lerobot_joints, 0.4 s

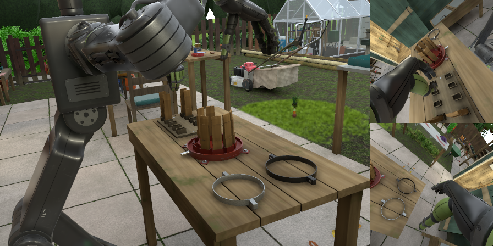R joints 114 84 -79 127 -92 89 -137, 378 -331 1186, 0 0 -100, 100 0 0, 96, tips 15 -12 123, 21 106 124, 4 106 125, -13 107 122, -28 104 102. L joints 55 71 -57 87 119 -78 -77, 427 352 968, 0 -6 -100, -8 100 -6, 17, tips 15 -31 124, 24 -63 126, 6 -63 125, -10 -41 66, -22 -39 59. Torso joints 466. Base. Camera -54 -1004 1286, 34 88 -32, 92 -38 -8
{"right_j1.pos": 113.7, "right_j2.pos": 83.7, "right_j3.pos": -78.8, "right_j4.pos": 127.3, "right_j5.pos": -92.4, "right_j6.pos": 89.3, "right_j7.pos": -136.6, "right_grip.pos": 100, "right_thumb_x.pos": 15.0, "right_thumb_y.pos": -12.0, "right_thumb_z.pos": 123.1, "right_index_x.pos": 21.1, "right_index_y.pos": 105.6, "right_index_z.pos": 124.2, "right_middle_x.pos": 4.0, "right_middle_y.pos": 106.3, "right_middle_z.pos": 125.3, "right_ring_x.pos": -12.5, "right_ring_y.pos": 106.7, "right_ring_z.pos": 121.6, "right_little_x.pos": -28.1, "right_little_y.pos": 104.4, "right_little_z.pos": 102.2, "left_j1.pos": 55.4, "left_j2.pos": 71.3, "left_j3.pos": -57.3, "left_j4.pos": 87.2, "left_j5.pos": 118.7, "left_j6.pos": -78.3, "left_j7.pos": -77.0, "left_grip.pos": 18, "left_thumb_x.pos": 14.7, "left_thumb_y.pos": -31.1, "left_thumb_z.pos": 124.5, "left_index_x.pos": 23.7, "left_index_y.pos": -63.1, "left_index_z.pos": 125.5, "left_middle_x.pos": 6.4, "left_middle_y.pos": -63.3, "left_middle_z.pos": 125.4, "left_ring_x.pos": -10.1, "left_ring_y.pos": -40.6, "left_ring_z.pos": 65.7, "left_little_x.pos": -21.7, "left_little_y.pos": -38.7, "left_little_z.pos": 59.5, "t1.pos": 466.2, "forward.pos": 0.0, "left.pos": 0.0, "turn_left.pos": 0.0}

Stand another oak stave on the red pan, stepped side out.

{"right_j1.pos": 113.7, "right_j2.pos": 83.7, "right_j3.pos": -78.8, "right_j4.pos": 127.2, "right_j5.pos": -92.4, "right_j6.pos": 89.3, "right_j7.pos": -136.6, "right_grip.pos": 100, "right_thumb_x.pos": 14.9, "right_thumb_y.pos": -12.0, "right_thumb_z.pos": 123.1, "right_index_x.pos": 21.1, "right_index_y.pos": 105.6, "right_index_z.pos": 124.3, "right_middle_x.pos": 3.9, "right_middle_y.pos": 106.3, "right_middle_z.pos": 125.3, "right_ring_x.pos": -12.6, "right_ring_y.pos": 106.7, "right_ring_z.pos": 121.6, "right_little_x.pos": -28.2, "right_little_y.pos": 104.3, "right_little_z.pos": 102.2, "left_j1.pos": 54.2, "left_j2.pos": 70.4, "left_j3.pos": -55.8, "left_j4.pos": 70.0, "left_j5.pos": 119.4, "left_j6.pos": -89.5, "left_j7.pos": -94.9, "left_grip.pos": 18, "left_thumb_x.pos": 14.7, "left_thumb_y.pos": -31.2, "left_thumb_z.pos": 124.5, "left_index_x.pos": 23.8, "left_index_y.pos": -63.5, "left_index_z.pos": 125.6, "left_middle_x.pos": 6.3, "left_middle_y.pos": -63.2, "left_middle_z.pos": 125.5, "left_ring_x.pos": -10.2, "left_ring_y.pos": -40.6, "left_ring_z.pos": 65.5, "left_little_x.pos": -21.5, "left_little_y.pos": -38.7, "left_little_z.pos": 59.6, "t1.pos": 466.2, "forward.pos": 0.0, "left.pos": 0.0, "turn_left.pos": 0.0}
